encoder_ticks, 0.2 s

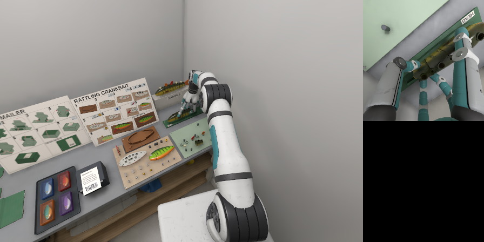R joints 9 66 53 9 67 -27, 749 -70 43, -7 16 -99, 97 25 -3, 30, tips 0 -25 147, 96 -31 143, 13 18 147, -13 18 147, -91 -30 144. Torso joints 699. Base. Camera 19 167 814, 63 -16 -76, -25 -97 0
2149,2793,2646,2150,2814,1742,30,0,-25,147,96,-31,143,13,18,147,-13,18,147,-91,-30,144,699,0,0,2048

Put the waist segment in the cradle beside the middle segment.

2149,2793,2646,2150,2813,1742,40,0,-29,147,108,-35,134,16,22,147,-16,22,147,-107,-35,134,699,0,0,2048
